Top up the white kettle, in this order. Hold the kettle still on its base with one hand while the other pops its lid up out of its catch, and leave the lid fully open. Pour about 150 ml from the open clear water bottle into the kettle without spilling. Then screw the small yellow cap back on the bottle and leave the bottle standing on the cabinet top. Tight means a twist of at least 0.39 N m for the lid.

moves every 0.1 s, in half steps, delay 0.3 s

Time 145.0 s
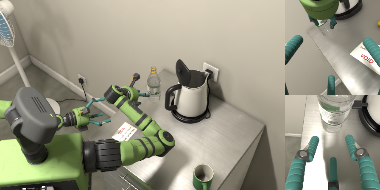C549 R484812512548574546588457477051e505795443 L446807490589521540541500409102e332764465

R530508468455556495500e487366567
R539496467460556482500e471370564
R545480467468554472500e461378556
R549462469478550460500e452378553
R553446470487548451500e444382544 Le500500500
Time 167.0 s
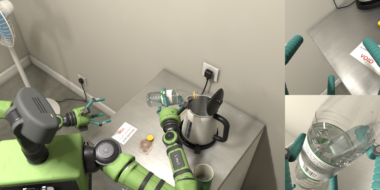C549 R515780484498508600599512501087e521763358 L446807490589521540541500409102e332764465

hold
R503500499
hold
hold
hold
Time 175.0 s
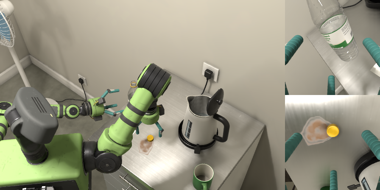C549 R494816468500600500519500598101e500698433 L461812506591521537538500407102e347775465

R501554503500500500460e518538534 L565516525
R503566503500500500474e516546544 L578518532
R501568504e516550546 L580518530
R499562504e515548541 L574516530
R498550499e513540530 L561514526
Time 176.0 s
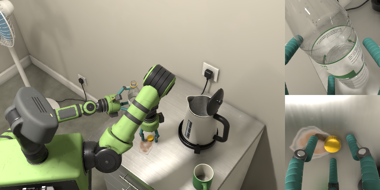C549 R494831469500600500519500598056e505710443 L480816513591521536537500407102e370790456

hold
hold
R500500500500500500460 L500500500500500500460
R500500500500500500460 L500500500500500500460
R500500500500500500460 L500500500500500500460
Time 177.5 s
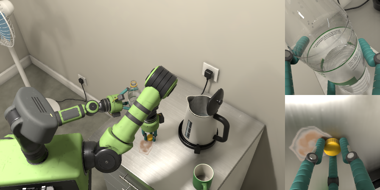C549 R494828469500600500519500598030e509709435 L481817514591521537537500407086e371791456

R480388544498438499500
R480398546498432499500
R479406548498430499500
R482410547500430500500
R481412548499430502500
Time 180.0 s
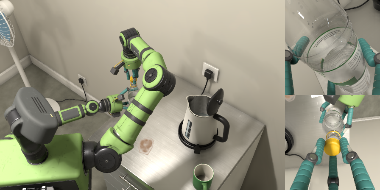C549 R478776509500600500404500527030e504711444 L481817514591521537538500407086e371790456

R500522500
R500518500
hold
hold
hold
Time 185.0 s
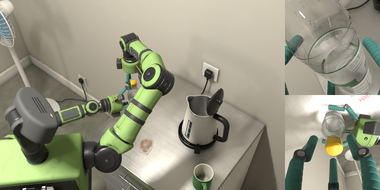C549 R478781509500600500450500413056e503711445 L480816513591520537538500407102e369790457

R466426439 L394468457
R477448452 L402462459e400412526
R487472472 L423462467e421430515
L447470477
R499498497
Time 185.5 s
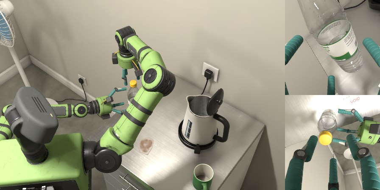C549 R473766501500600500450500413056e504705438 L463811506591520537538500408102e349774466

hold
hold
hold
hold
L500500500
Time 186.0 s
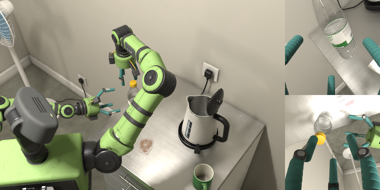C549 R473764499500600500450500413056e504704437 L456807504591521537538500407102e342767466

hold
hold
hold
hold
hold
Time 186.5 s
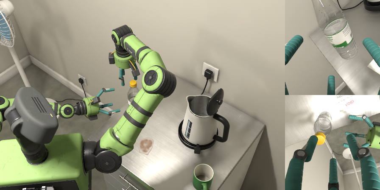C549 R473764499500600500450500413056e504704437 L456807504591521537538500407102e342768466

hold
hold
hold
hold
hold
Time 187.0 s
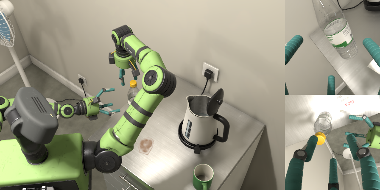C549 R473764499500600500450500413056e504704437 L456807503591521537538500407102e342768466

hold
hold
hold
hold
hold
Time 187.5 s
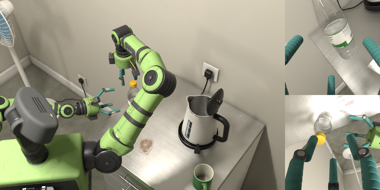C549 R473764499500600500450500413056e504704437 L456807503591521537538500407102e342768466

done
